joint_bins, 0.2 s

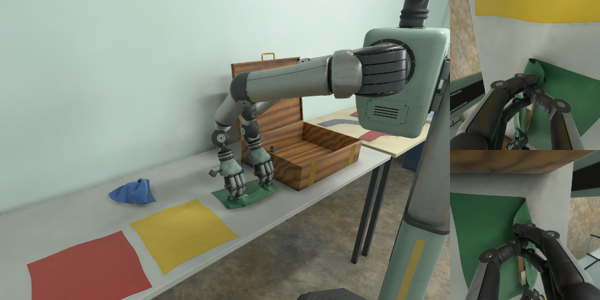R joints 78 -4 -122 58 -65 29 -10, 451 7 50, -42 4 -91, -87 26 41, 0, tips 0 -4 141, 23 -10 141, 0 9 149, -23 -12 140. L joints 79 7 -126 54 -74 27 -57, 492 166 44, -42 10 -90, 87 -23 -43, 0, tips 0 8 144, 23 10 141, 0 -8 148, -23 7 141. Torso joints 840. Base. Camera -56 1012 684, 53 -74 -41, -81 -59 2

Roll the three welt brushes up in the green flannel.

129 130 130 134 131 118 132 0 128 128 128 128 128 128 128 128 128 128 128 128 129 135 132 139 134 117 134 0 128 128 128 128 128 128 128 128 128 128 128 128 128 128 128 128
